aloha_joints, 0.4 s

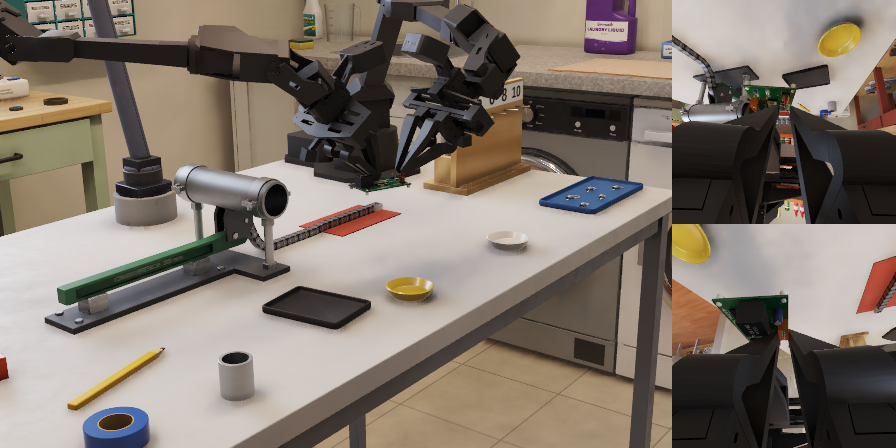R joints 49 40 56 23 48 -36, 450 61 138, 18 63 -75, -96 26 0, 7. L joints 27 38 61 50 75 -90, 487 79 148, -20 -73 -65, 96 -27 0, 11. Camera 1240 -815 422, -67 68 -29, 72 70 -3
[0.477, 0.662, 1.069, 0.878, 1.311, -1.568, 0.17, 0.849, 0.689, 0.983, 0.394, 0.844, -0.628, 0.11]

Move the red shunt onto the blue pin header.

[0.477, 0.662, 1.068, 0.877, 1.312, -1.567, 0.00, 0.850, 0.689, 0.983, 0.394, 0.844, -0.628, 0.04]
